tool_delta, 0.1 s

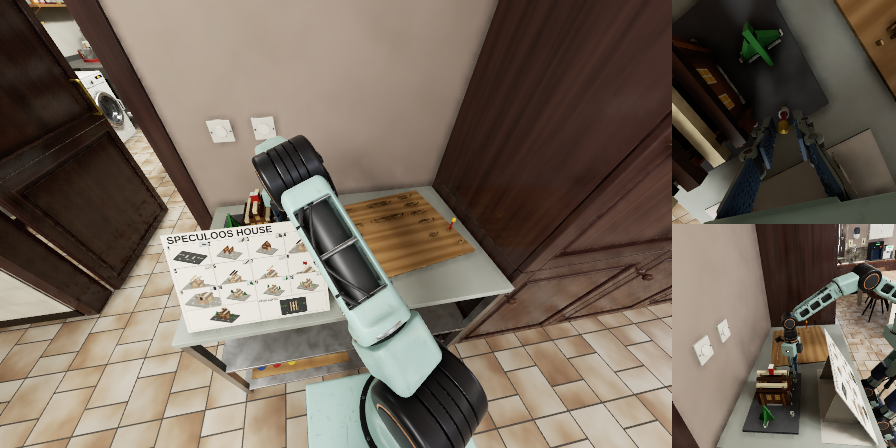R -189 608 603, 0 100 1, 99 0 -12, 26. Base. Camera 694, 0 70 72, 100 0 0

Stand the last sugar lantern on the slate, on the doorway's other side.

R500500485 B500500500
